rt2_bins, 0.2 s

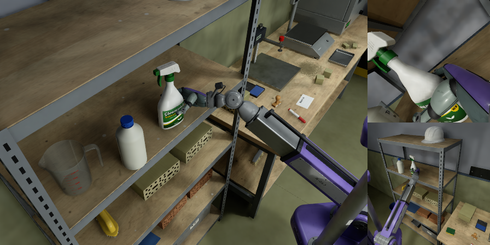R 355 708 567, -50 86 -9, 87 50 0, 90, tips 15 -5 122, 21 99 120, 4 101 122, -13 101 119, -28 99 100. Camera -466 726 1300, 70 -6 -71, -8 -100 -1

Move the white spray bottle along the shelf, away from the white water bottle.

0 128 128 128 128 128 128 17 128 131 128 128 129 128 128 124 128 128 126 128 128 126 130
